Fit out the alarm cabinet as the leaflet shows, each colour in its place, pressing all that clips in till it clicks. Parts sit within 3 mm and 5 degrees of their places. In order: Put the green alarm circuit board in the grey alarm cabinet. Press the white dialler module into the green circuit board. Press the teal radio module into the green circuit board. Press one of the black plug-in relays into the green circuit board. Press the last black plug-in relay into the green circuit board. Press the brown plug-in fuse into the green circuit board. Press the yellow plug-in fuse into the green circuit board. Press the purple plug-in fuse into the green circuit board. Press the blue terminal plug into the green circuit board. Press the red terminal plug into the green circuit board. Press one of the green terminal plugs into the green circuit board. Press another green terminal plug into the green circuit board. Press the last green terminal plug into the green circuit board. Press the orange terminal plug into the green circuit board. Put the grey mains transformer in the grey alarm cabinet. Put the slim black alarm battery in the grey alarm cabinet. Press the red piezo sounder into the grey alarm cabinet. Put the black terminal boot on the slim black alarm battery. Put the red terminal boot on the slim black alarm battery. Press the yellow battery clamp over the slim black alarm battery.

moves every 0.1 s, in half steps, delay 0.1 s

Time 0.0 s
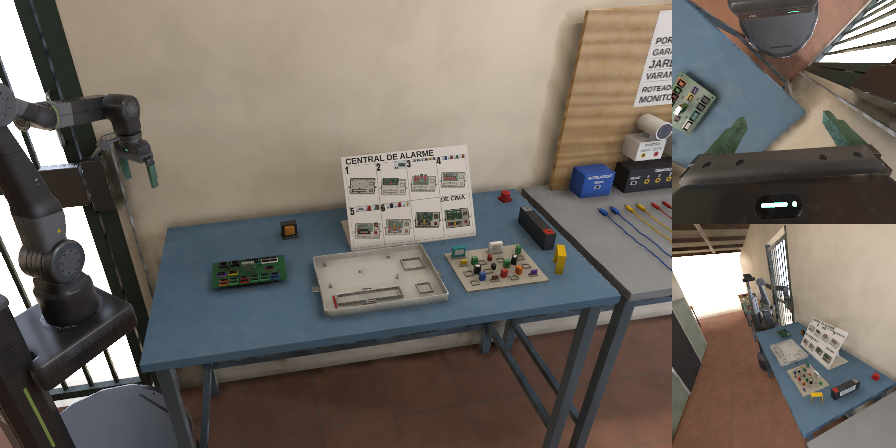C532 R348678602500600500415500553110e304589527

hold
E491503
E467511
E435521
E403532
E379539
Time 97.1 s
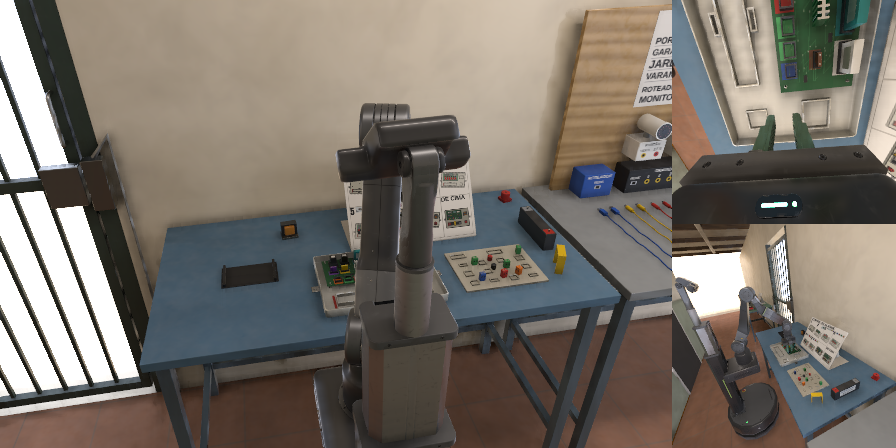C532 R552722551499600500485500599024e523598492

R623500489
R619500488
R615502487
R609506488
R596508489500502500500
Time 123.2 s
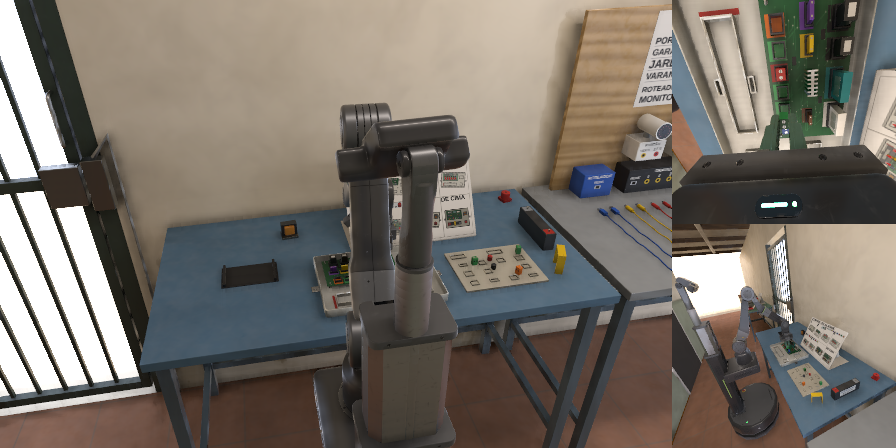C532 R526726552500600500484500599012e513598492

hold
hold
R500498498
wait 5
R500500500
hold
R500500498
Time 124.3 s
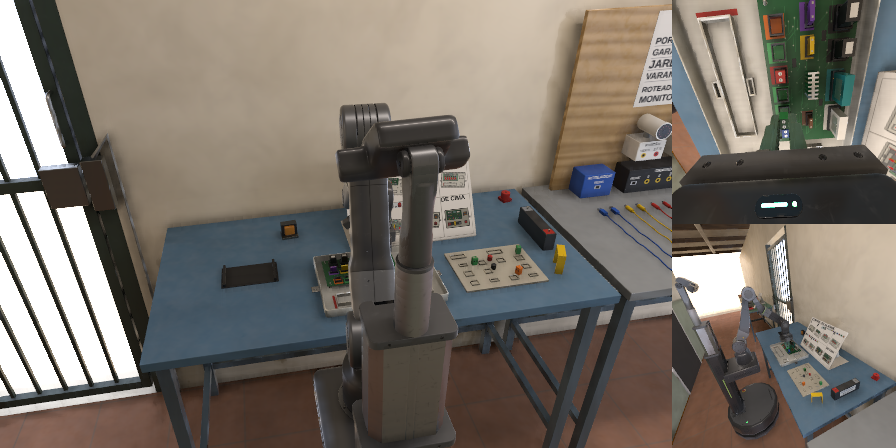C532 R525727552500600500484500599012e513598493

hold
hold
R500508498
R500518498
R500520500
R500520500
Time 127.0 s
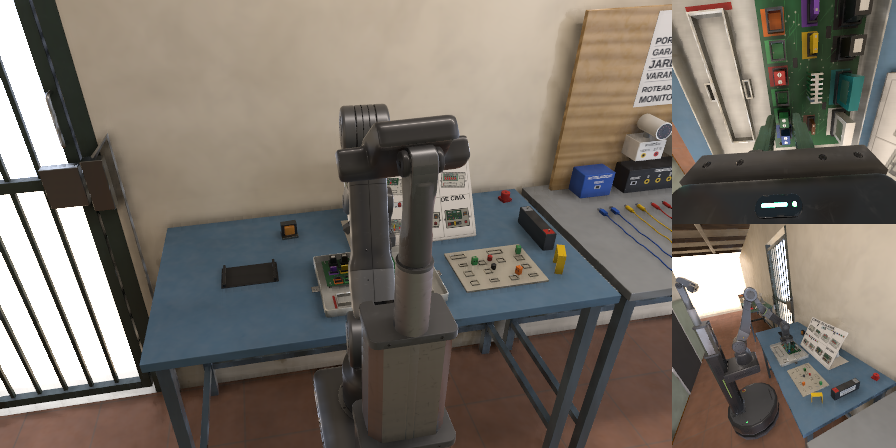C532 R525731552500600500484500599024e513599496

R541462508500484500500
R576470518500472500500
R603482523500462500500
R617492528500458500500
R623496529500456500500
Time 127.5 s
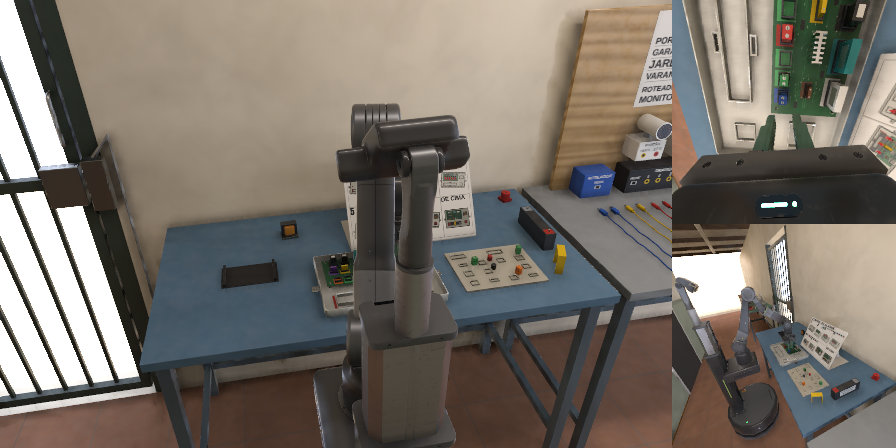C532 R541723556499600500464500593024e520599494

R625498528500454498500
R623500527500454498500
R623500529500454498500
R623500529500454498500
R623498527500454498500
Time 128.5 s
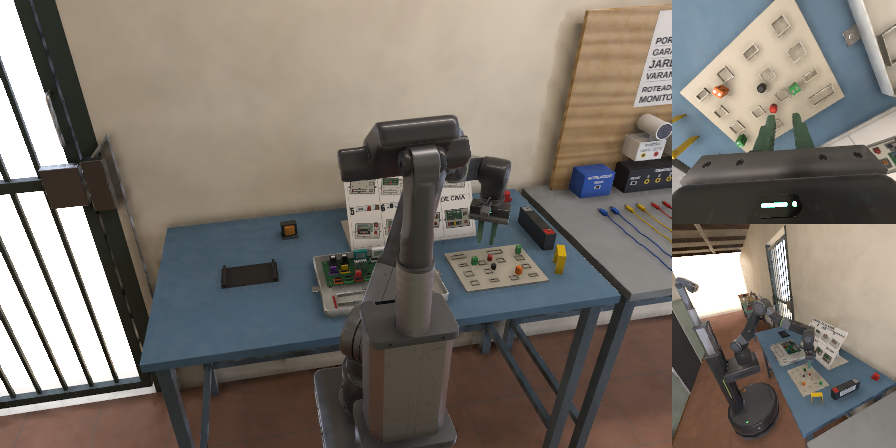C532 R611722573499600500405500532024e555619513

R598506522502464498500
R576512516500470498500
R551518510500480498500
R525518505500490498500
R508514500
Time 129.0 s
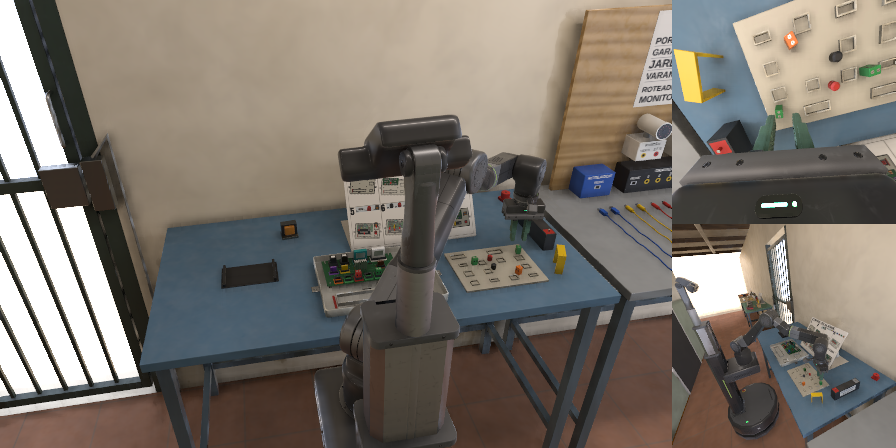C532 R635725579500600500400500502024e569636520

R500508500
hold
hold
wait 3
R496496497
hold
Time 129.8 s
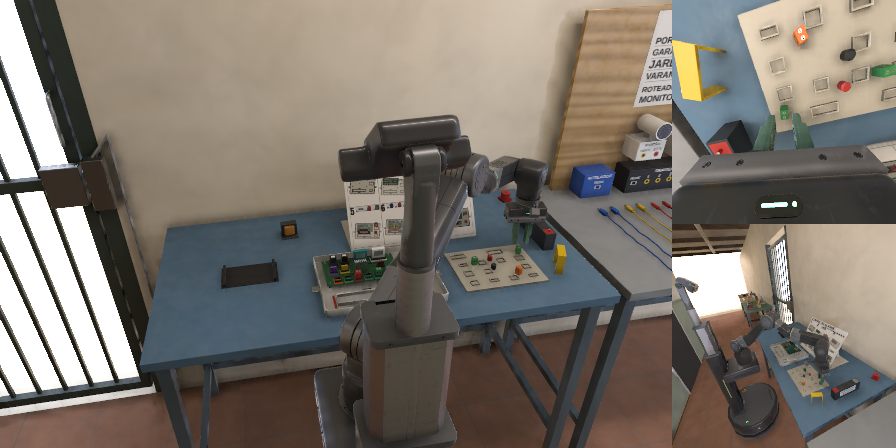C532 R636728579500600500400500500024e570637521

hold
hold
R499506496
R499516496502502502500
R498524498
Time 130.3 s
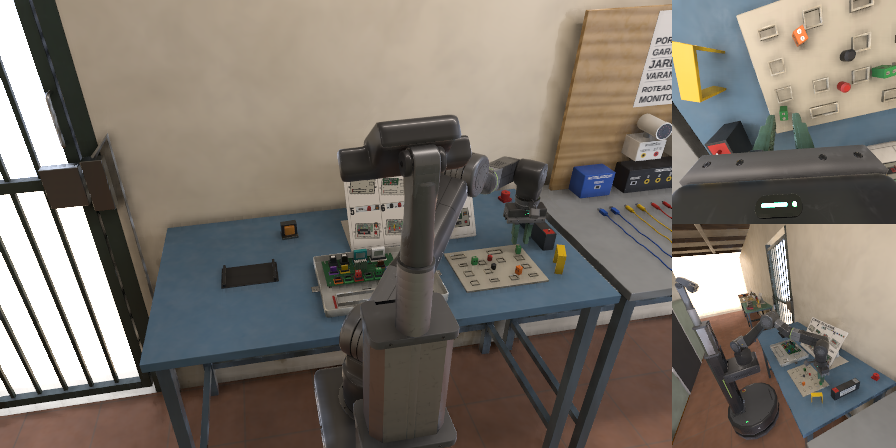C532 R636729579500600500400500500024e570637521

R500526498
R498522498
R498514498
hold
hold
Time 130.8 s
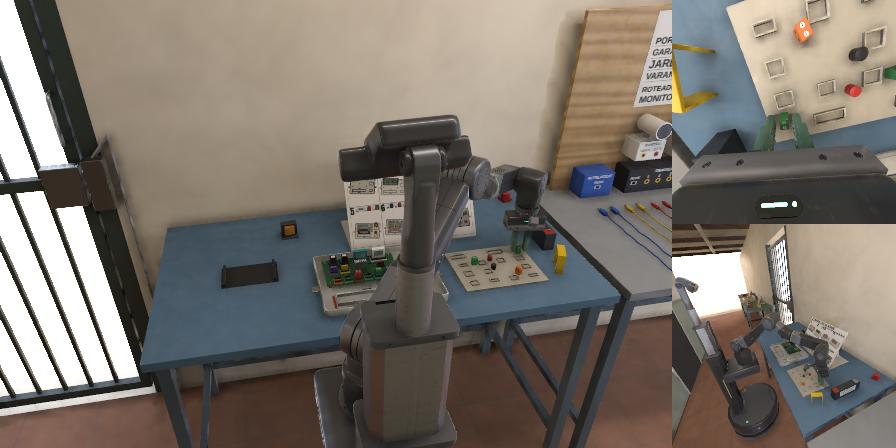C532 R636735579499600500400499501024e572640522

hold
R498498498500500500476
hold
hold
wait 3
R498494500
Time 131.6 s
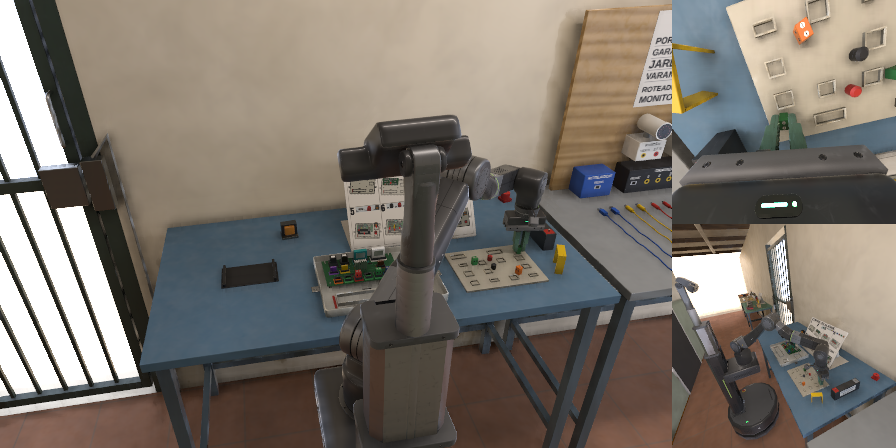C532 R636735579499600500400499501012e572640522

R498486500
R487468495500504500500
R469446490500510500500
R438442483500518500500
R403456476500528500500
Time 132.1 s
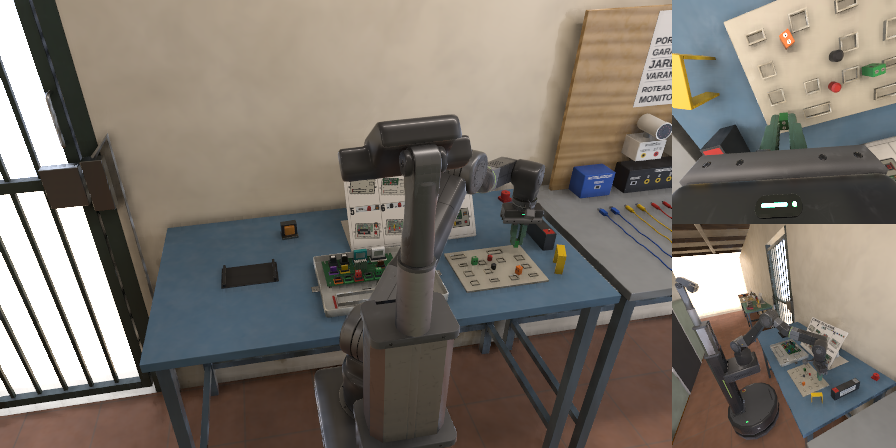C532 R631726578499600501400499507012e569635520

R379472471500534500500
R373486470498538500500
R373496470498538502500
R372498469500538502500
R372498468500538502500
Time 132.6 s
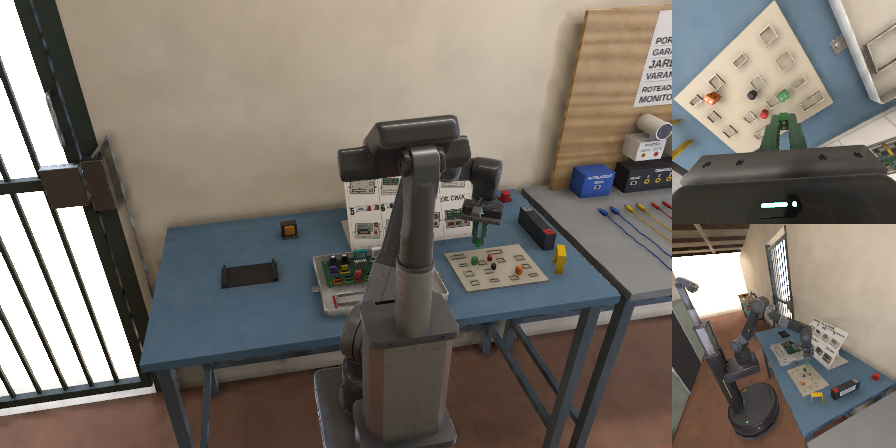C532 R598722570500600500408500540012e549615511

R372498468500538500500
R372498470500538500500
R372498470500538502500
R373498470500538502500
R373498470500538502500
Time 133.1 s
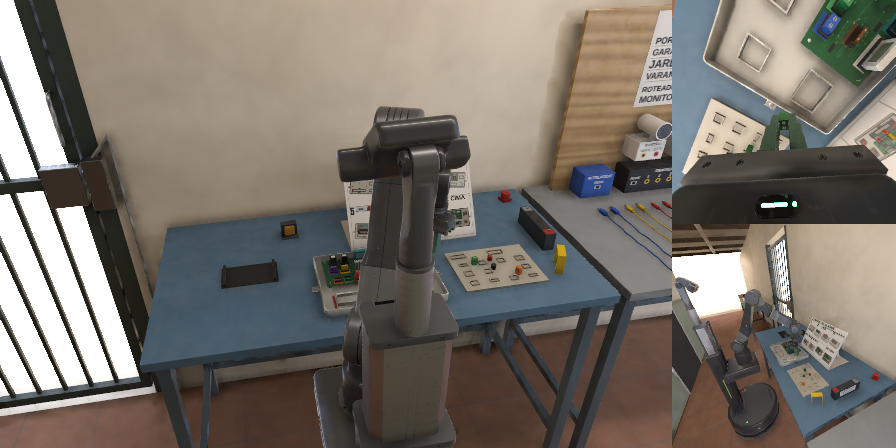C532 R562722562500600500429500571012e531603501

R372498470500538502500
R372498470500538502500
R373498470500538502500
R375500472502538500500
R381502473500536500500
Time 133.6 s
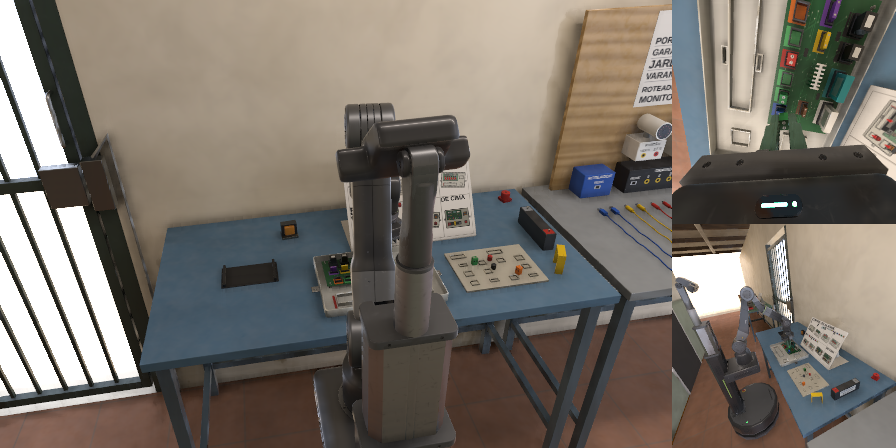C532 R527722554500600500459500591012e515597491

R393504476500532502500
R416512481500526502500
R444520486500518502500
R469520494500510502500
R488516498
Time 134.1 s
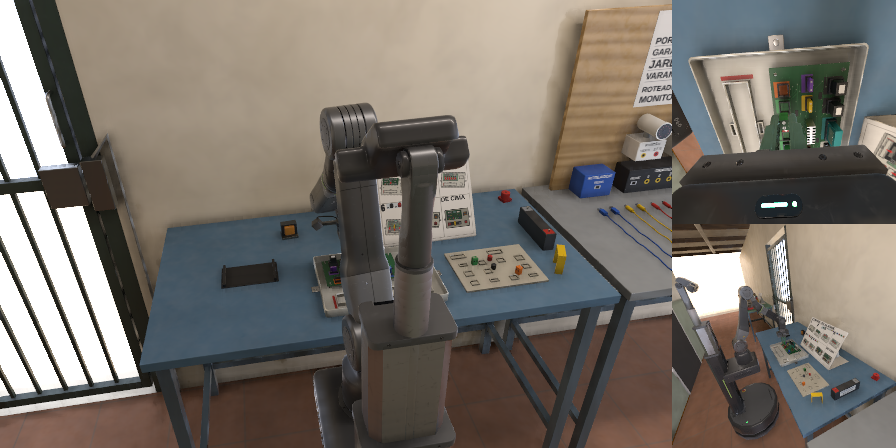C532 R504725548500600500483500599012e505596487

R498510500
hold
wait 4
R502500498
hold
hold
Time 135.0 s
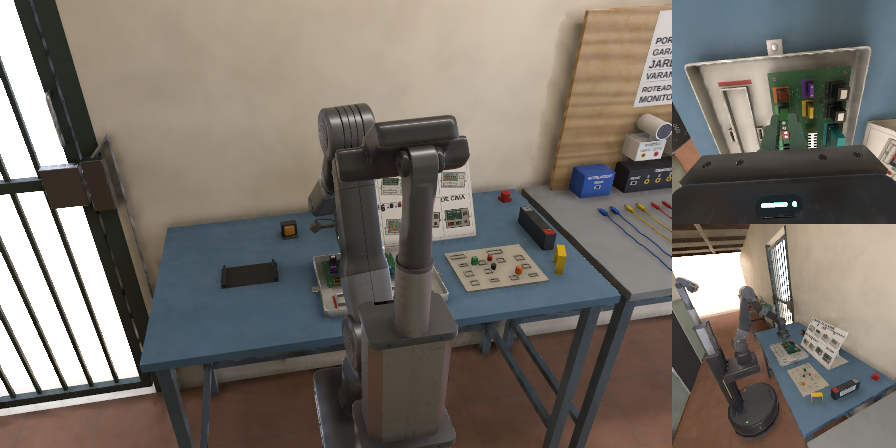C532 R503727548500600500484500599012e504597489

hold
R500508500
R498518500
R498522500502500500500
R500520500
R500516498
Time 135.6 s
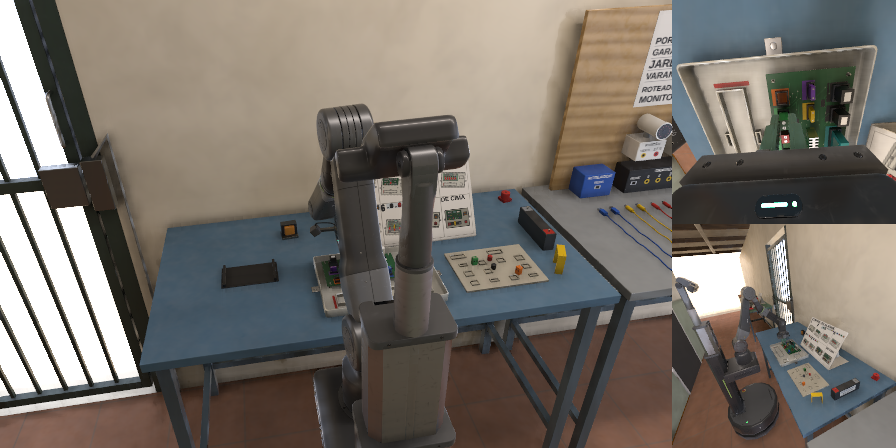C532 R503731549500600500484500599012e503599492

R500518498
hold
hold
hold
R500502498
R500498498
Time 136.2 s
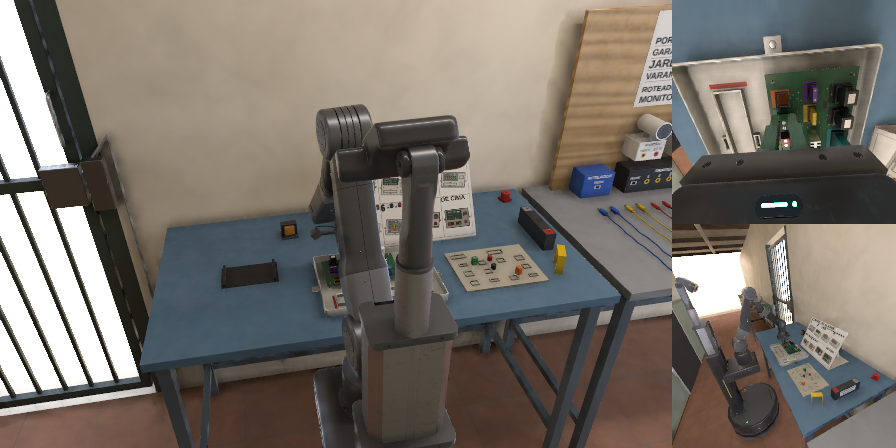C532 R503732548500600501484499599012e502599493

R500496498
hold
hold
R500496498500500500514
R500496498500500500512
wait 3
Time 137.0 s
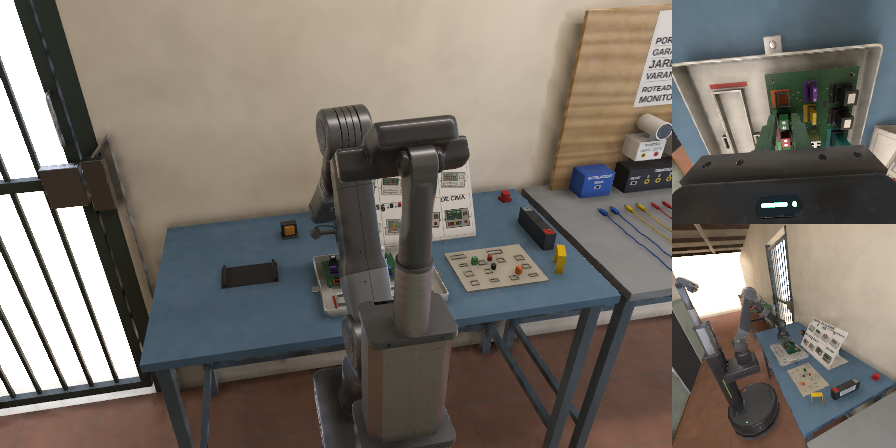C532 R503732548500600501484499599024e503599493

R500500500
R500496500
R500490498
R504478499
R514462501
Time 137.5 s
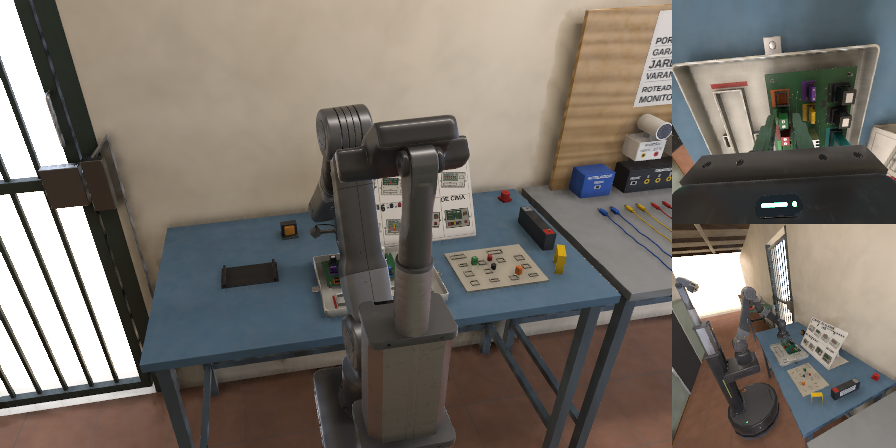C532 R503731549500600501484499599024e503599492

R540458504
R575468511
R602480519500498500500
R616490520
R622496521500498500500
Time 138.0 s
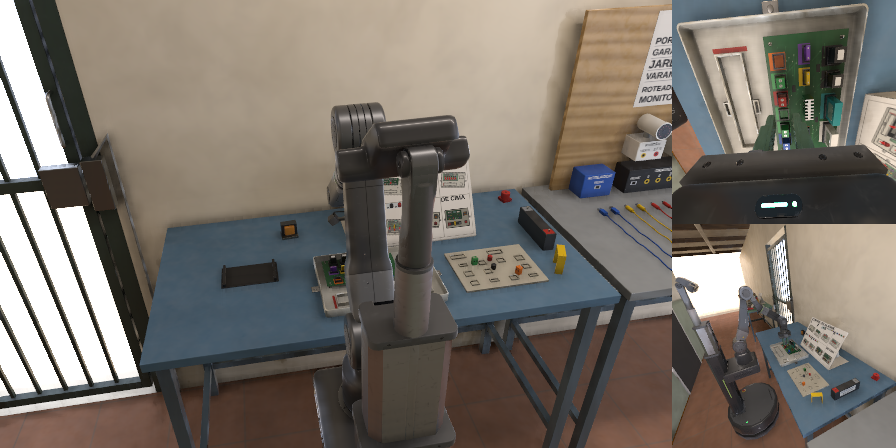C532 R518722551499600501483499599024e511596488

R624500521500496498500
R626500522
R624500521498498498500
R624500521500498498500
R624500521500498498500
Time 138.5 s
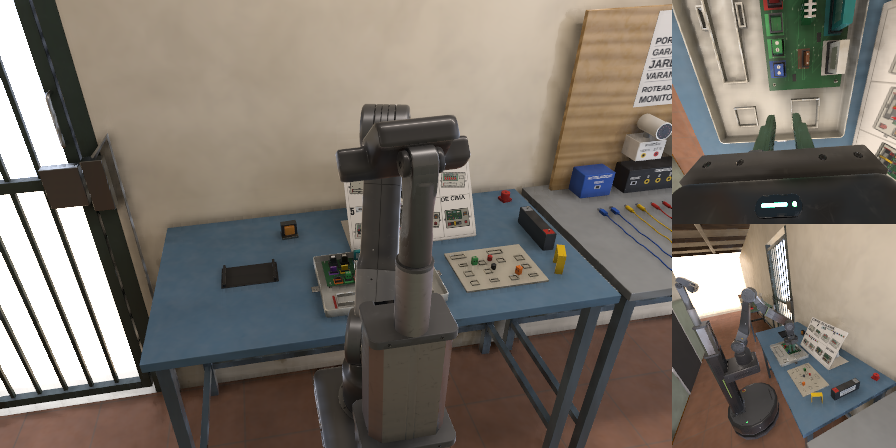C532 R553722558499600500481500598024e525600496

R622500521500496498500
R618502520
R611504519500498498500
R601508517
R579512512500498498500
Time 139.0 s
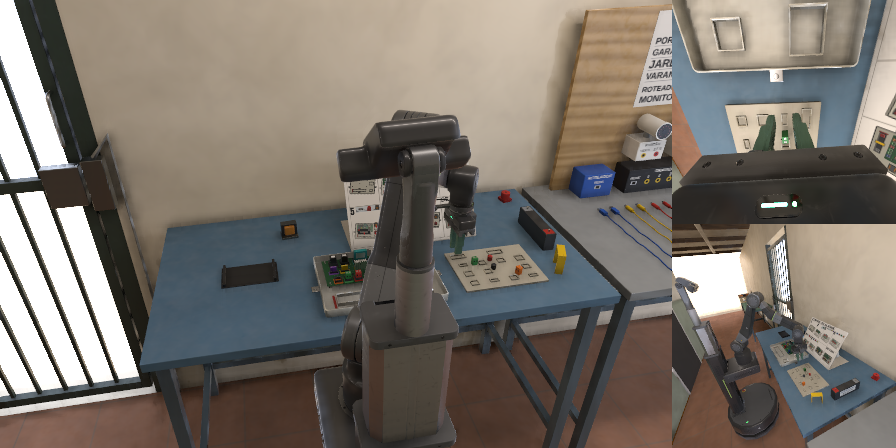C532 R586723564499600500478499598024e541608505

R552518507
R526518503
R508514502
R500508500
R498502498
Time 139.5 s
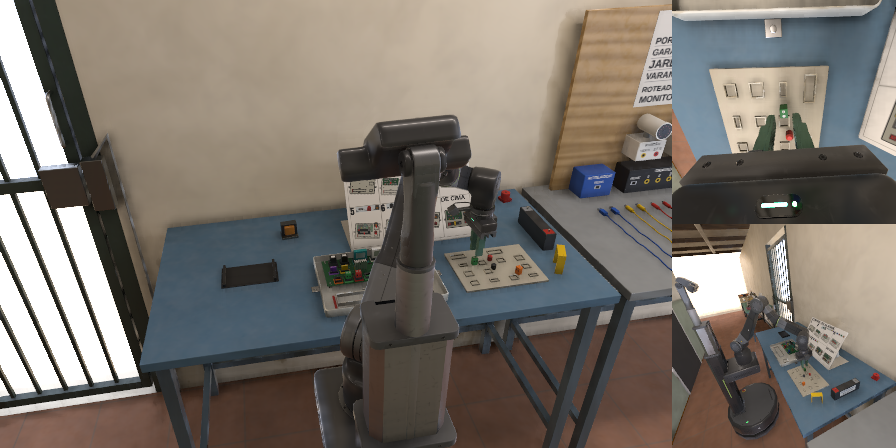C532 R599727566500600500477499597024e549614510

hold
hold
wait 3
R496498499
R494498499
R496498497
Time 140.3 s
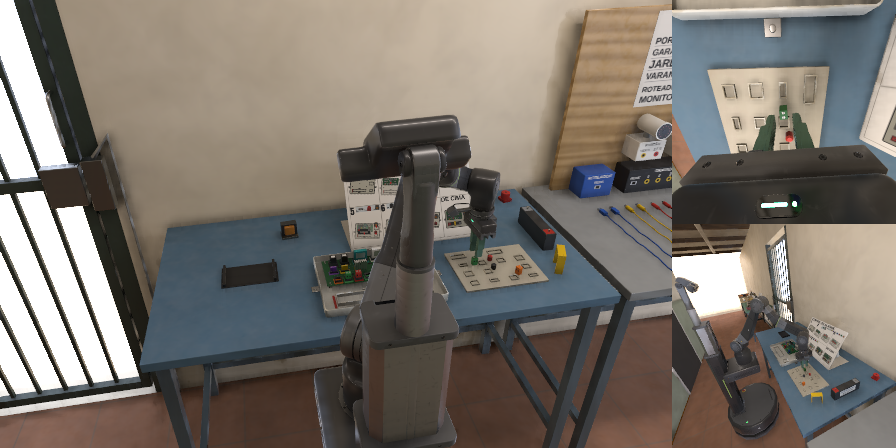C532 R599728566500600500477499597024e549614510

hold
hold
R498506498
R498514498
R500522498500502500500
R500526498
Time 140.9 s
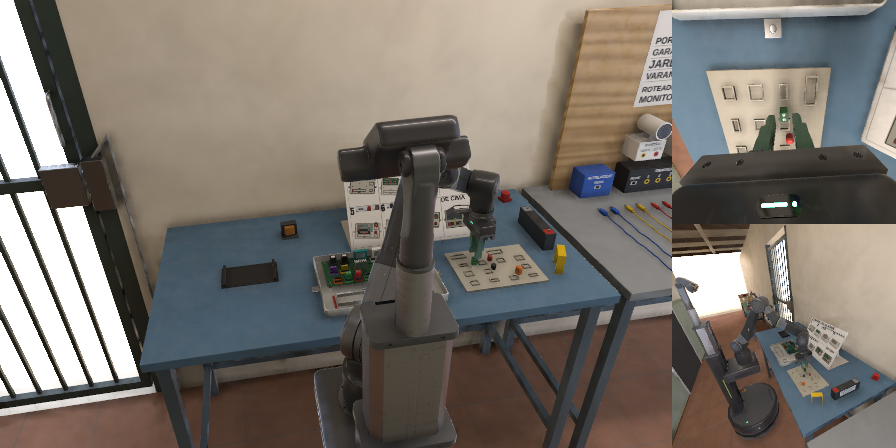C532 R599729566500600500477500597024e550615510

R498522498
R498514498
hold
hold
hold
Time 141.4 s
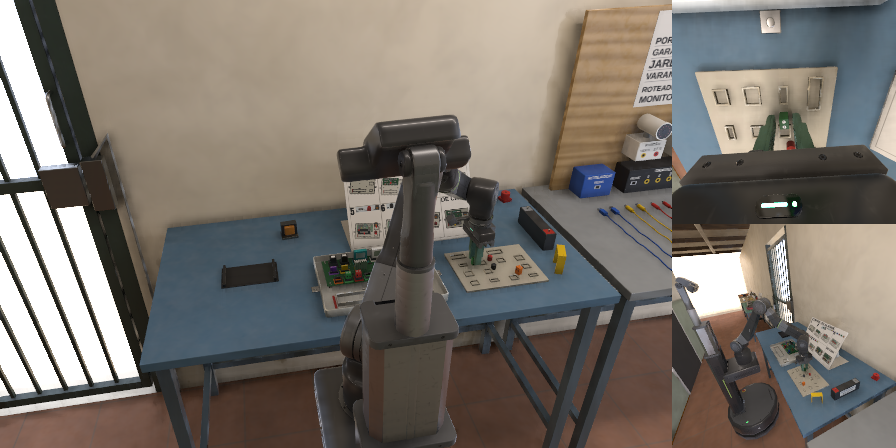C532 R599735566500600500478500598024e551617513

R498498498500500500476
hold
hold
hold
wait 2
R498494500
